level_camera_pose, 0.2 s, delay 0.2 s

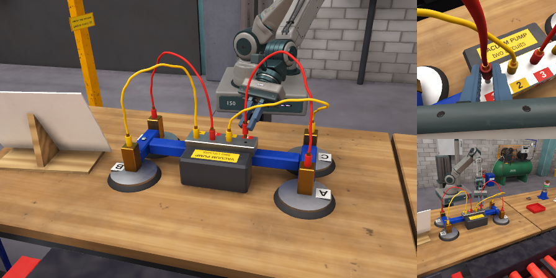R 80 456 883, -46 63 -63, -81 0 59, 15. Base. Camera 606, -2 49 87, 100 4 0
R520614471454563437419500559015 B500500500

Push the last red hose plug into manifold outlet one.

R520616470454563437419500559000
